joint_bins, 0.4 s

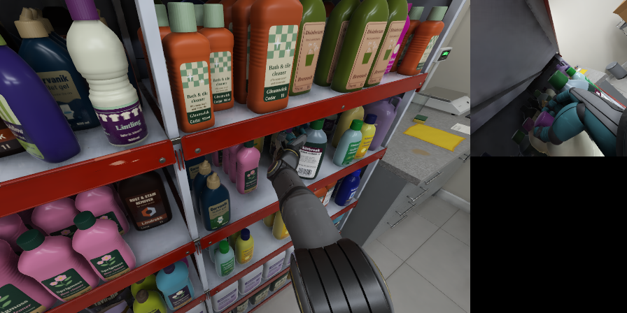R joints -61 30 -38 91 56 -33 63, 643 258 1252, 79 60 10, 60 -80 -3, 24, tips 14 20 105, 20 56 105, 5 57 106. Torso joints 585. Base. Head 23 36. Camera 21 194 1573, 74 31 -59, 39 -92 0

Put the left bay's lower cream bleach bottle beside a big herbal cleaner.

129 129 129 129 125 127 132 31 128 128 128 128 128 128 128 128 128 128 128 128 128 128 128
